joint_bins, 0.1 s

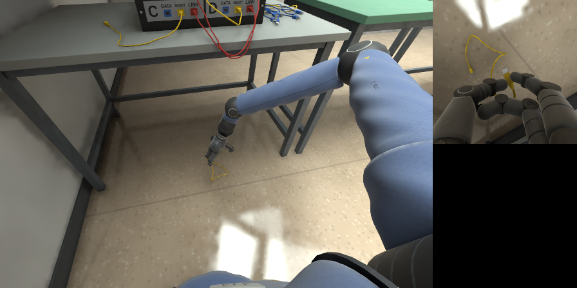R joints 91 37 -124 97 -40 3 17, 766 -148 221, 5 30 -95, -68 71 19, 0, tips 0 -6 169, 15 19 177, -15 -25 119. Torso joints 206. Base. Head -14 46. Camera 133 -23 1022, 67 -16 -73, -24 -97 0

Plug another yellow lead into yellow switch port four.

128 130 129 133 128 120 111 0 128 128 128 128 128 128 128 128 128 130 128 128 128 128 128
